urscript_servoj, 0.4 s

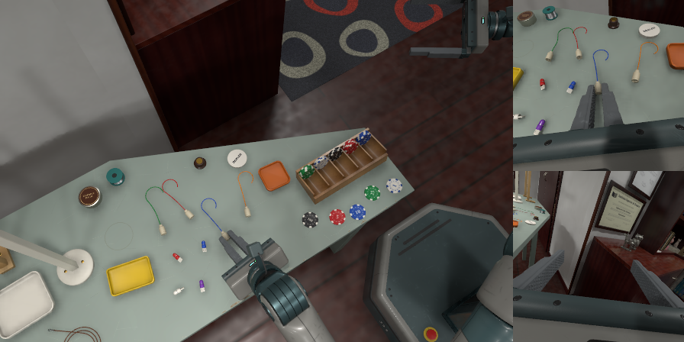R joints 19 7 -8 123 54 -65 144, 630 -24 133, 61 78 -13, 78 -58 21, 128. L joints -39 49 50 121 -118 60 4, 435 647 18, 73 8 -68, 11 -99 0, 13. Torso joints 607. Camera 218 704 1007, 31 -19 -93, -53 -85 0
servoj([0.3257, 0.1243, -0.1409, 2.1505, 0.9357, -1.1302, 2.5117]) # right
rq_move(0) # right
servoj([-0.6856, 0.8605, 0.8807, 2.1060, -2.0632, 1.0518, 0.0643]) # left
rq_move(229) # left
set_torso([0.607])

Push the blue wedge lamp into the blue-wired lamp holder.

servoj([0.4394, 0.1025, -0.2367, 2.1933, 0.9160, -1.1965, 2.4943]) # right
rq_move(149) # right
servoj([-0.6777, 0.9096, 0.9928, 2.1510, -1.9336, 1.1921, 0.2199]) # left
rq_move(255) # left
